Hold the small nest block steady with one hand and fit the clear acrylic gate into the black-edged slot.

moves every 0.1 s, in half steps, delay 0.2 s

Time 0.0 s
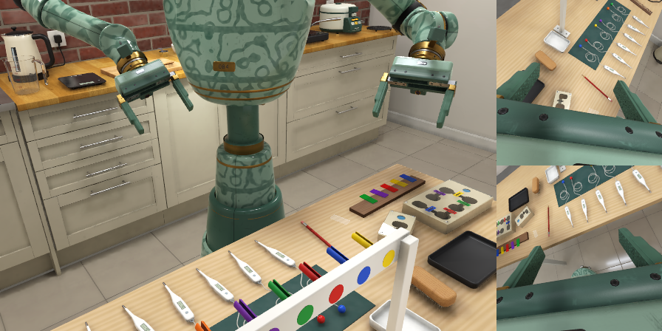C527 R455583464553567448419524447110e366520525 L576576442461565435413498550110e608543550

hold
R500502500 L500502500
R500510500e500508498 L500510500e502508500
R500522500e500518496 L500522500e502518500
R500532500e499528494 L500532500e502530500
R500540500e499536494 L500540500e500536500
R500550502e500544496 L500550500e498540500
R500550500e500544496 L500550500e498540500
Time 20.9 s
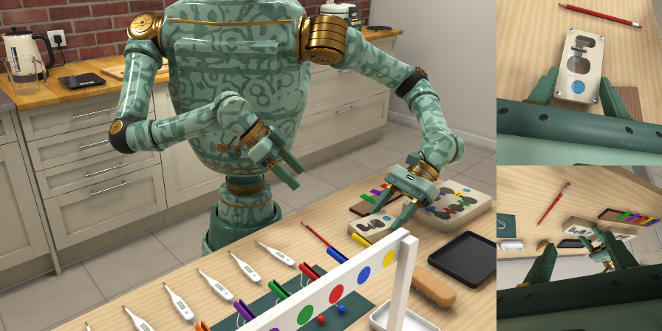C527 R528620463569570484523500597070e423601491 L575642452437568464451500587059e612586541

L522498500498464500500
L520498500500464500500
L518500500500468500500
L518500500500470500500
L516500500500474500500
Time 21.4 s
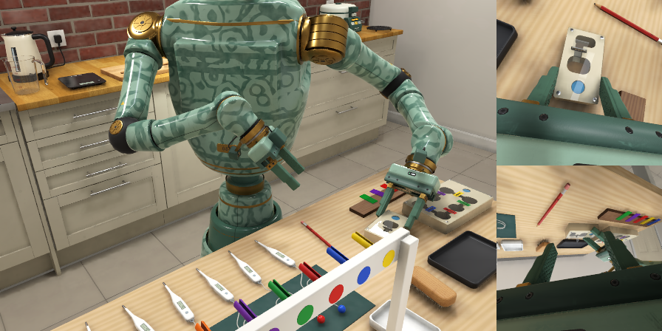C527 R528620463569570484523500597070e423601491 L581642451451568445426501567059e605589552

L512500499500480500500
L508500499500486500500
L506500499500490500500
hold
hold
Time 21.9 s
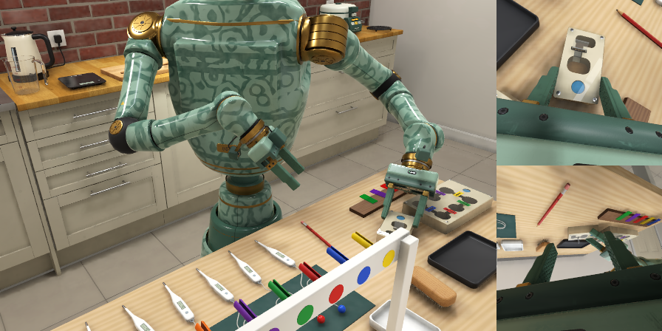C527 R528620463569570484523500597070e423601491 L584642451463568437414500551059e600591557

hold
L500500502500500500522
hold
hold
hold
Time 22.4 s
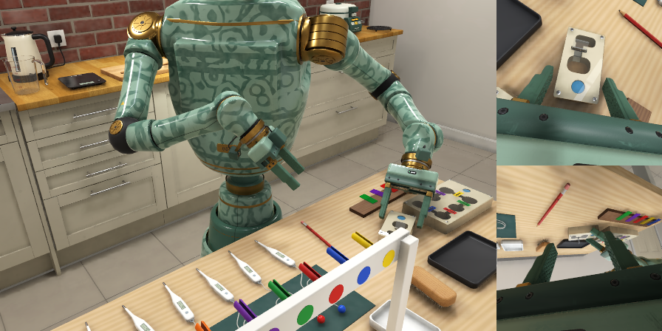C527 R528620463569570484523500597070e423601491 L584642451464568436413500550082e599592558

L500492500
L500480504
L505462510e501486512
L508444515e498482518
L510432517500500500504e490490521
L510430519e480502520
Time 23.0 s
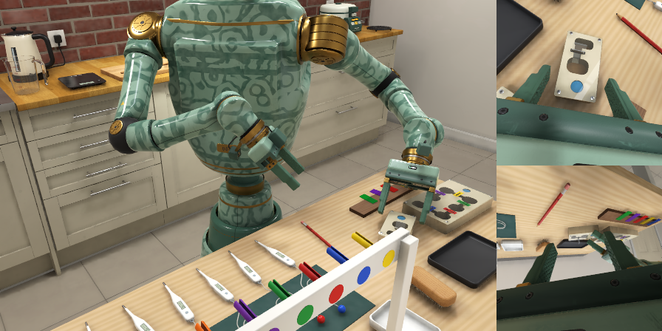C527 R528620463569570484523500597070e423601491 L585638452464568436413500550081e600590559

L510434521e478510516
L510440519e481510512
L510452515500500500504e489506507
L507466511
L503482508
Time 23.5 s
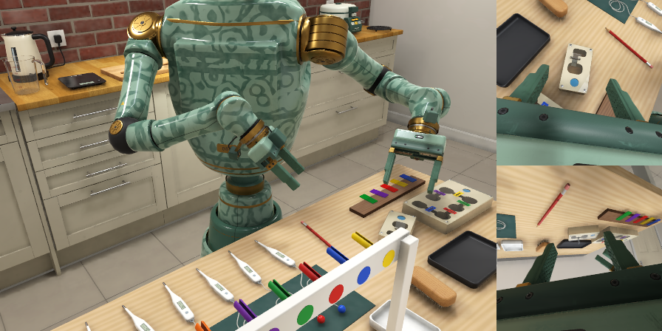C527 R528620463569570484523500597070e423601491 L588621457464568436413501550085e595590564

L502492504
hold
hold
hold
hold
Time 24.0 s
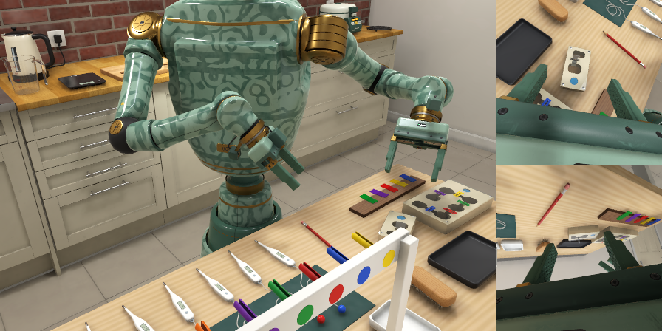C527 R528620463569570484523500597070e423601491 L589616459464568436413501550089e595589565

hold
hold
hold
hold
hold
